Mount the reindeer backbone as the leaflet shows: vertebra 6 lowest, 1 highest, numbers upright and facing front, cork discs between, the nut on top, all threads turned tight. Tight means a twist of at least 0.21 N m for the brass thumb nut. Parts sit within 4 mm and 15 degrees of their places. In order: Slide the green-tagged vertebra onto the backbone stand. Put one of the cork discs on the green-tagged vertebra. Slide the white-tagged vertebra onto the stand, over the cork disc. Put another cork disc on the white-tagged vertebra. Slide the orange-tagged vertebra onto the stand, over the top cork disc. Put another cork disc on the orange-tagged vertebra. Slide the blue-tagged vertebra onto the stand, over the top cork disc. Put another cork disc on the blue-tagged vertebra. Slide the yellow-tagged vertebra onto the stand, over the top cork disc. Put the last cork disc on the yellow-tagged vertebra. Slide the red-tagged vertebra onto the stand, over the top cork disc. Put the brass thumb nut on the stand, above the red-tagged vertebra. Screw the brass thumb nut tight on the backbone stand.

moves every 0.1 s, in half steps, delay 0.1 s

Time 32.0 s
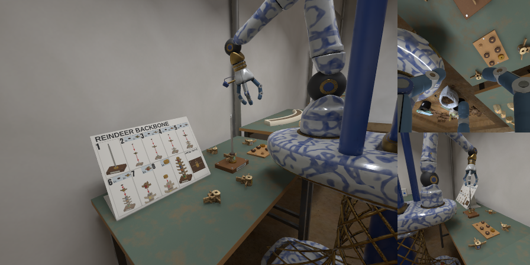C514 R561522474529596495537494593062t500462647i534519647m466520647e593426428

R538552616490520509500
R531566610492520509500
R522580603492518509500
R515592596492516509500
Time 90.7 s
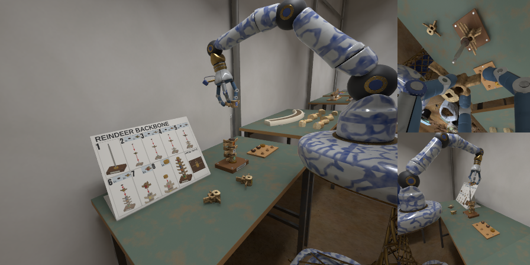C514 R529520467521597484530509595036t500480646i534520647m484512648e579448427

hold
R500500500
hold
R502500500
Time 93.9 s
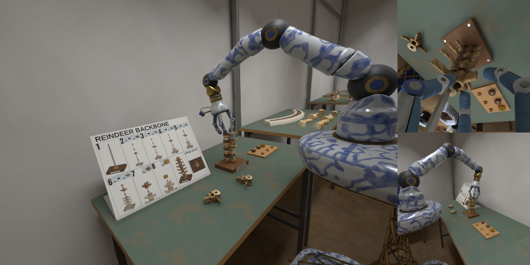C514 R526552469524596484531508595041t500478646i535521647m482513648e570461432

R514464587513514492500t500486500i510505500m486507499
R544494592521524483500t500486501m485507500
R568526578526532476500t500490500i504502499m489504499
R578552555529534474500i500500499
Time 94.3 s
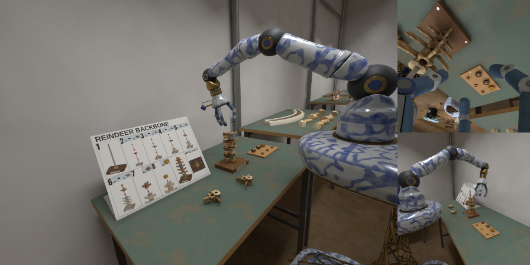C514 R534550487533594492547491588067t500463647i544525647m469519647e569467437

R583568540529534472500i497499500
R586580522525530474500i496498500
R587588510520524477500i496498500
R589590502512514486500i496498500
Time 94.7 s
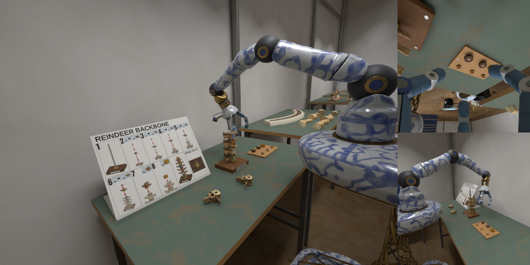C514 R553567493549587499561466572066t500462646i541523646m467519646e565473437

R585590498i496498500
R568572495i496497500
R547550498i495497500
R525524498
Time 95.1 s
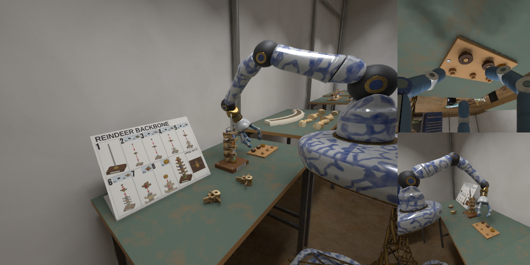C514 R568583493551586500562464570063t500462646i536521646m467519646e565476439

hold
Ri498499500
hold
R500500500t500509500i502501500m502499500
Rt500511503
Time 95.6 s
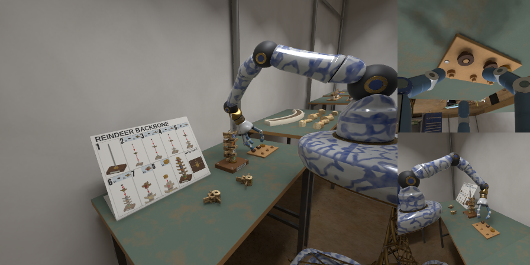C514 R569584493551586500562464570061t500462646i533519646m467519646e565475439

Rt500511503
Rt500513501
Rt500517498
hold
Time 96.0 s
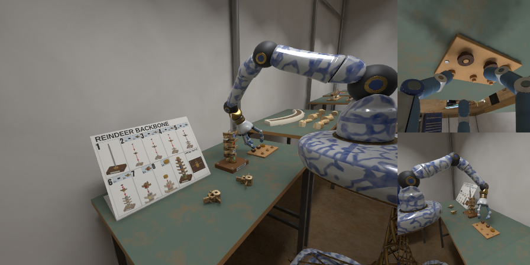C514 R569584493551586500562464570051t500477649i536520646m469518646e565476439

hold
hold
hold
hold
R499514496
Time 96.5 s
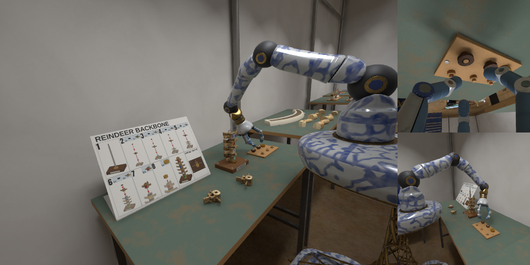C514 R569584493551586500562464570043t500488647i536520646m469518646e565476439

R497530493
R499532496
R500526498
R500522498
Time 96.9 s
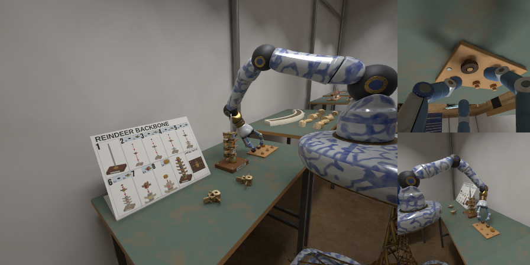C514 R569589492551586500562464570043t500488647i536520646m469518646e564480440

R500520500
R499512504
R501504506
hold
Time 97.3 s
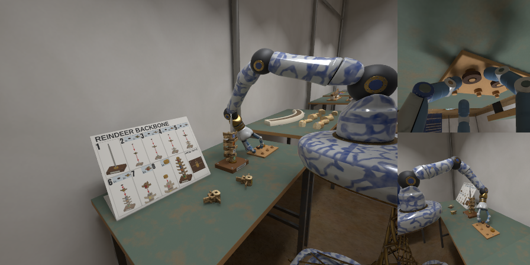C514 R569593492551586500562464570043t500488647i536520646m469518646e563482441

R500498502
hold
hold
Ri494497500
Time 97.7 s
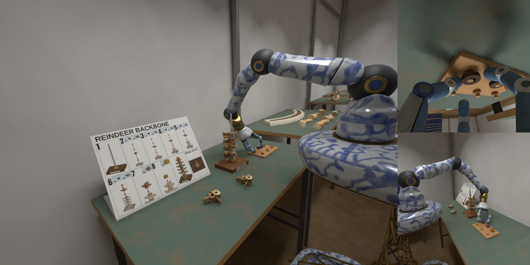C514 R569593493551586500562464570043t500488647i536520646m469518646e563482441

Ri495497501
Ri495497501
Ri494497500
Ri493496500
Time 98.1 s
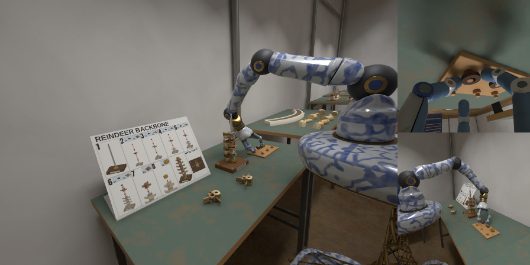C514 R569593493551586500562464570040t500488647i531518647m469518646e563482441

Ri493496499
Rt500501499i493495499
Rt500502498
Rt500504497
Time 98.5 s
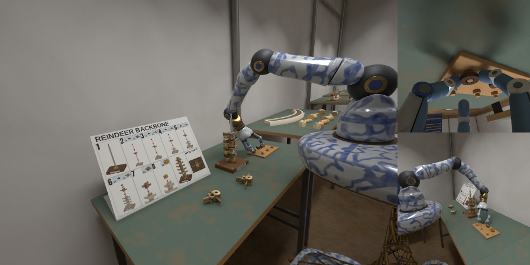C514 R569593493551586500562464570038t500487647i527516648m469518646e563482441

Rt500505497
Rt500506497
hold
R500496500
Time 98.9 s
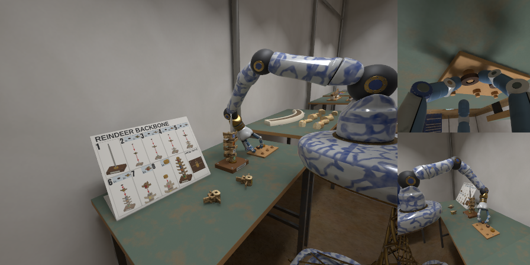C514 R569593493551586500562464570037t500489645i527517648m469518646e563482441

R500472500
R498442498500498500500
R490410488500488500500
R479386478500480498500
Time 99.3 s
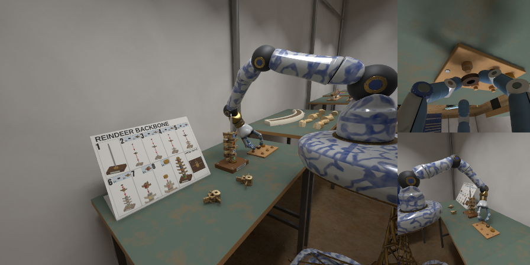C514 R568584492551586501560464571037t500489645i527517648m469518646e565473437

R476378474501474496500
R474378471501470496500
R472380471501466496500
R473380469501462496500
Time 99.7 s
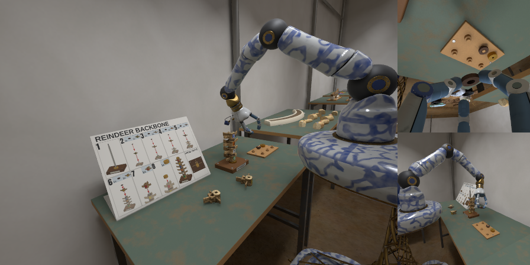C514 R562558487550586513543462582037t500489645i527517648m469518646e571454424

R469384467503460496500
R462388459503462496500
R450402447503464496500
R437420437502464498500
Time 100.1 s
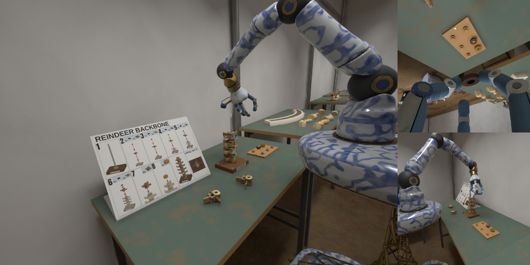C514 R555533479545585529517460590037t500489645i527517648m469518646e580441411

R425452425502468498500
R420482420500472498500
R432504432500480498500
R455514454500490498500
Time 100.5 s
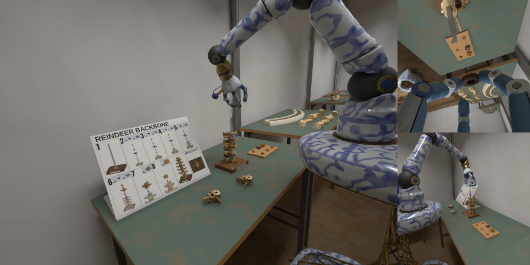C514 R539524463538584540496459591037t500489645i527517648m469518646e580440402

R479512478500496500500
hold
R500500500
hold
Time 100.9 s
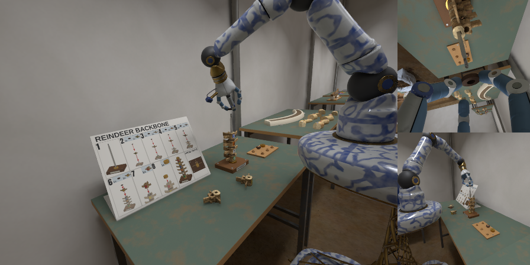C514 R535526459537583541493459591037t500489645i527517648m469518646e579441401

R500502500
R500512498501500504500
R500524498503500509500
R500526498503500507500
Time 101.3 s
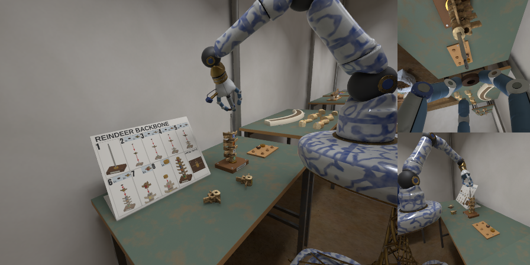C514 R535528458535584542494458590037t500489645i527517648m469518646e579441401

R500524500
R500522500
R502522500
R502526500
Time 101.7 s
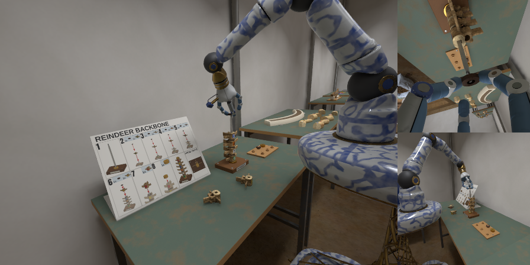C514 R534534458533584542495457590037t500489645i527517648m469518646e578442401

R500530500
R500544500
R500560500
R500562500
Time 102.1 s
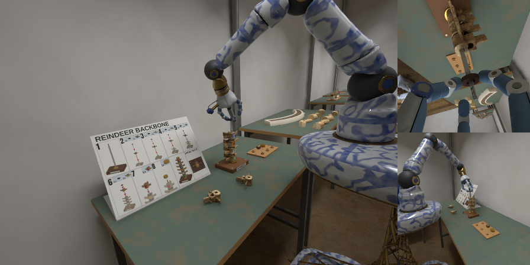C514 R535542458533584542495457590037t500489645i527517648m469518646e573446401

R500552500
R502536500
R500522500
R500510500
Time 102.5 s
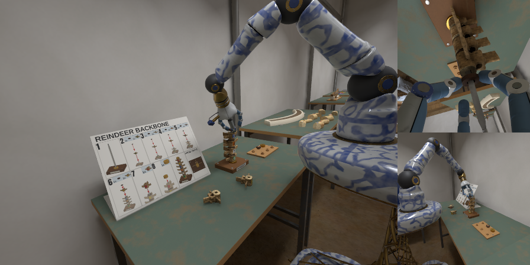C514 R535553458533584542495457590037t500489645i527517648m469518646e569449402

R500502500
hold
hold
Rt500499501i497498499
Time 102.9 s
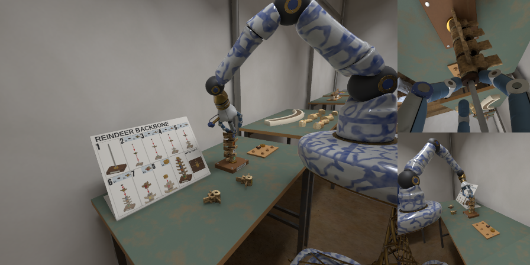C514 R535553458533584542495457590037t500489645i527517648m469518646e569449402

R498496498t500499500i499500500
R486480486i501500500m499501500
R473466469500498500500t500499499i502501500m498501500
R465476444495488503500t500494500i504501500m496502500
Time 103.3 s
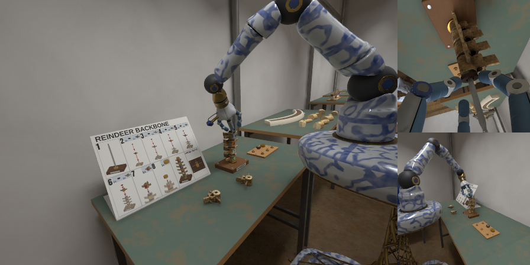C514 R532549455533584542494457590038t500488645i527517648m468519646e570448400

R468498426489476506500t500481501i507503499m491505500
R494528426482458509500t500476501i509504499m488506500
R521554437476442512500i506503499m492505500
R531562444468434511500i502501499m497502500
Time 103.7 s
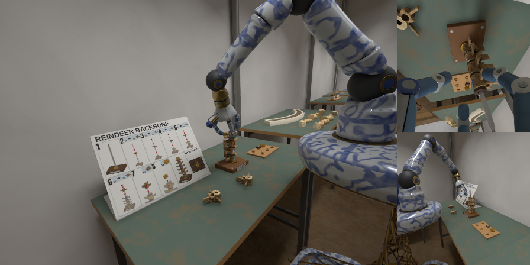C514 R529555440514591539469467589067t500465646i535521647m458524646e577442397

R531562446465430506500i498499499m501500500
R531560448465430502500t500499500i497498500m503498500
R529560450465430500500m504498500
R529562448466434496500i499499500m504497500
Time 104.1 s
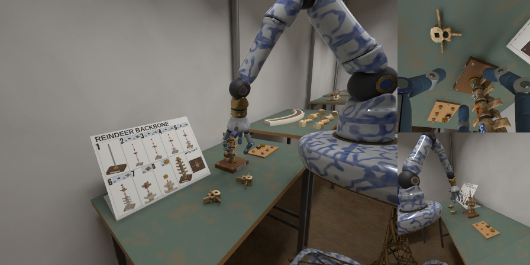C514 R535568427497598518427486567066t500462646i533520647m460523646e582440406

R527564448469440491500m504497500
R521554457477456492500m504497500
R515538468485474495500m504498500
R511520482492488497500m504498500
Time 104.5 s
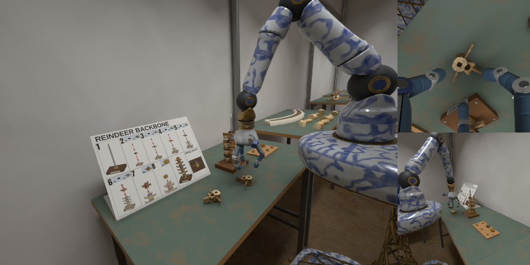C514 R540580417499600500408499540062t500462646i533519647m464520647e578445417

hold
hold
hold
hold
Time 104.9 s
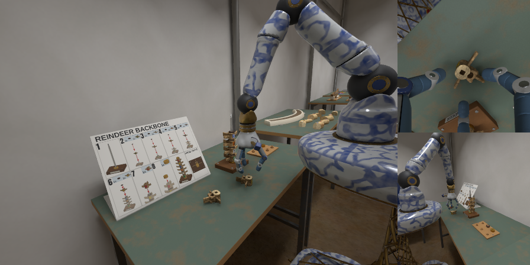C514 R541581416499600499408500538060t500462646i533519647m467519647e578445417

R500516502500498500500t500502500i498499500m502499500
R500534502i496498499m504498499
R500536500t500511498i486492496m514492496
R498530500t500501500i499499500m501500500
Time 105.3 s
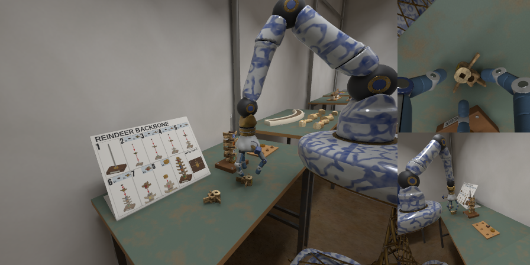C514 R540586417499600499407500537051t500466646i528517645m471517646e573449418

R500526500t500508498i490494497m510494497
R500524500t500497501i505503502m495503502
R502520500
R502516500
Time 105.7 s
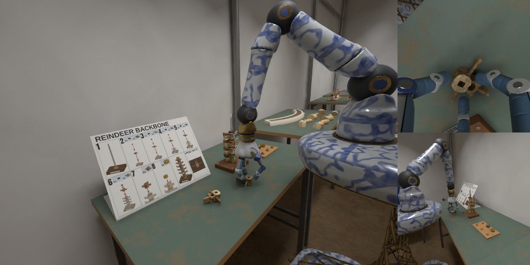C514 R540592417499600499407500538047t500468646i527516646m473516646e570453418

R500510500
hold
hold
hold
Rt500504500i496498500m504498500
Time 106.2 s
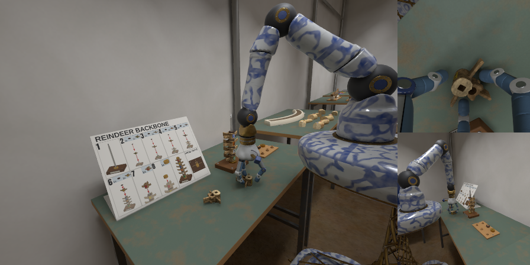C514 R540593417499600499407500538052t500466646i529517646m470517647e569454418

hold
Rt500504500i496497500m504498500
Rt500504500i496497500m504497500
Rt500504500i496498500m504497500
Rt500504500i496498500m504497500
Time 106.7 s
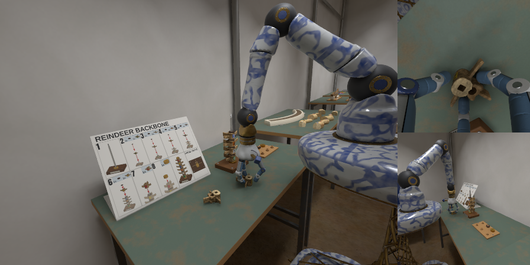C514 R540593417499600499407500538041t500472646i525514646m475514647e569454418

Rt500504500i496498500m504498500
Rt500504500i496498500m504498500
Rt500504500i496498500m504498500
Rt500504500i496498500m504498500
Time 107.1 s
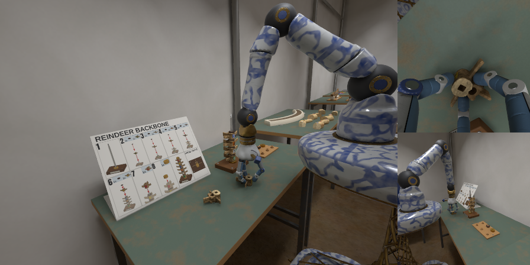C514 R540593417499600499407500538031t500477646i520512646m480512647e569454418

Rt500502500i496497500m504497500
Rt500499500i500499500m504497500
Rt500502499i498499499m502499499
Rt500507497i492496496m507496496
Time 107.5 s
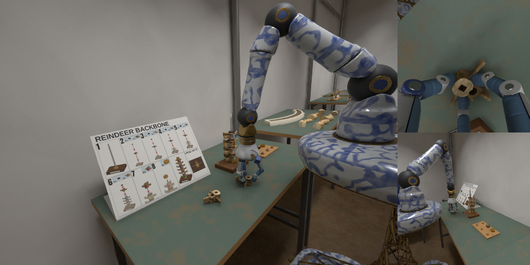C514 R540593417499600499407500538028t500477647i519511647m482510647e569454418

Rt500513495i486492493m513493493
Rt500514494i483490491m516491491
hold
hold
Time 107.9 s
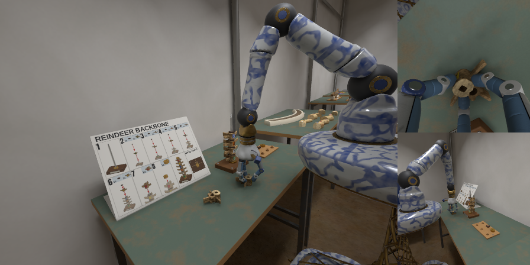C514 R540593417499600499407500538024t500480646i517511646m483510646e569454418

R500472502t500512495m515490492
R499442504e543460511
R500412514500506500500
R496390524502512500500
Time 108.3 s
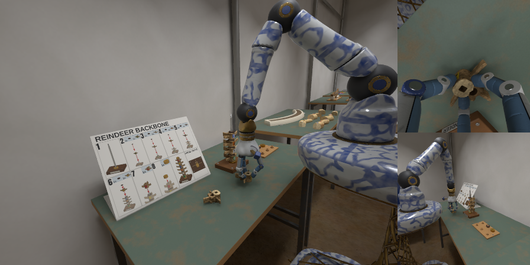C514 R540585417499600499408499538024t500480646i517511646m483510646e577446419

R495380530502516500500
R495376532502518500500
R493378533502518500500
R493378533502520500500
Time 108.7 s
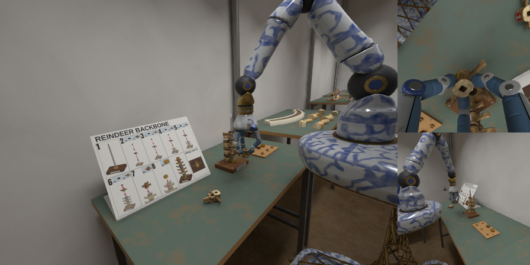C514 R539558424498600502413498549024t500480646i517511646m483510646e596433415

R492380539502520500500
R490384551502518500500
R487396567502516500500
R484408585502512500500
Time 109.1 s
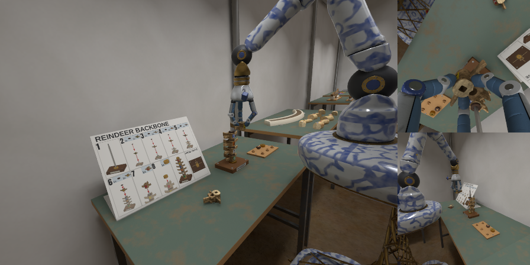C514 R537533434498600504420496560024t500480646i517511646m483510646e606429411

R481428600
R479450606500502500500
R483472590i485489492m515490491
R487488565
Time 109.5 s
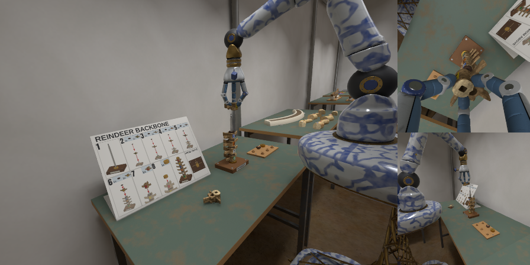C514 R533519455498600504423496563024t500480646i517511646m483510646e603431418

R494494534
hold
hold
hold
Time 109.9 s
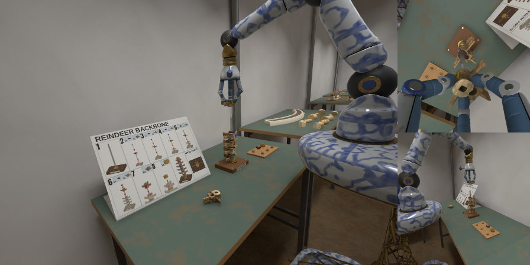C514 R532518461498600504423496563024t500480646i517510646m483510646e602432420

R498514500
R498528500502498502500
R500532500
R500530500
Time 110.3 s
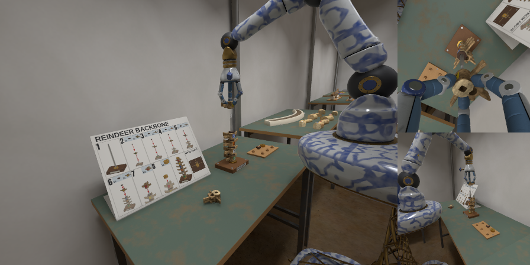C514 R532522461497600505422495563024t500480646i517510646m483510646e601433421

R500530500
R500526500
R500524498
R500524498
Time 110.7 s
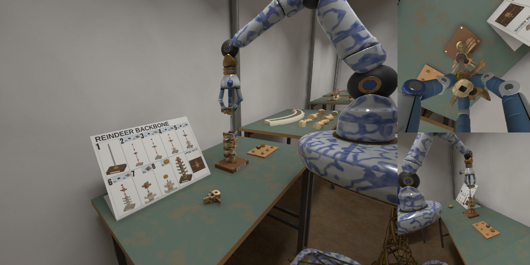C514 R532528461497600505422495563024t500480646i517510646m483510646e599434422

R500524500
R500526500
R502532500
R500538500i486488491
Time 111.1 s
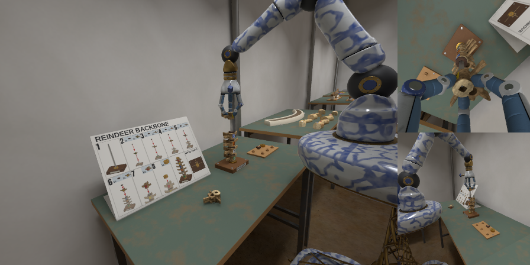C514 R532534461497600505422495563024t500479646i517510646m483510646e598435424

R500548500
R500556500
R500546500
R500528500
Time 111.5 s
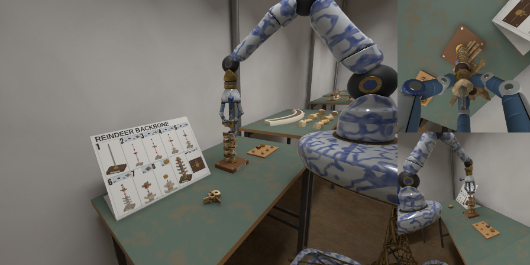C514 R532545461497600505422495563024t500479646i517510646m483510646e594438427

R500512498
hold
R500500500
hold
Rt500509496i489491494m511492494
Rt500503499i496497498m504497498
Rt500499500i501500500m499500500
Rt500499500i501501500m499501500
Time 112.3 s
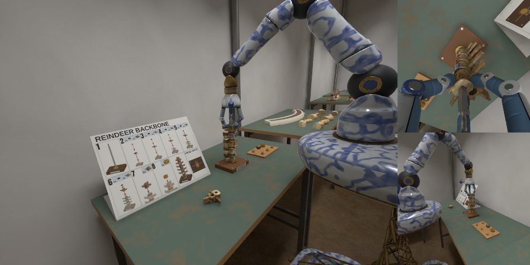C514 R532548461497600505422495563025t500479646i517510646m483510646e593439427

R500494500t500498500i501501500m498501500
R500472500t500498500i502501500m498502500
R502448502t500494500i506503500m494504500
R513426510502504500500t500489500i510506500m490506500
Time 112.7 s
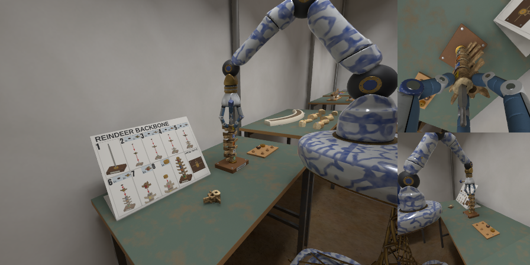C514 R532544461497600505422494563030t500476646i519512646m481511646e596437426

R525418522506510499500t500487500i513507500m487507500
R549454545512520500500
R570498564516530499500
R577518572519538497500
